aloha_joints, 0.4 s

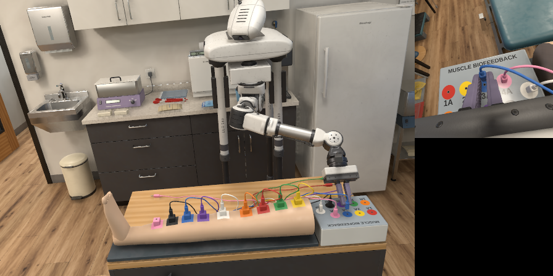R joints 19 100 -101 90 -127 67 84, 910 236 987, 73 0 -68, 0 -100 -1, 11. Torso joints 664. Base. Camera 1872 -174 1712, -91 -4 -42, 0 100 -9
[0.332, 1.749, -1.763, 1.569, -2.217, 1.171, 1.461, 0.10, 0.664, 0.000, 0.000, 0.000]

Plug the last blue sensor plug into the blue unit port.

[0.320, 1.728, -1.784, 1.576, -2.256, 1.172, 1.493, 0.00, 0.664, 0.000, 0.000, 0.000]
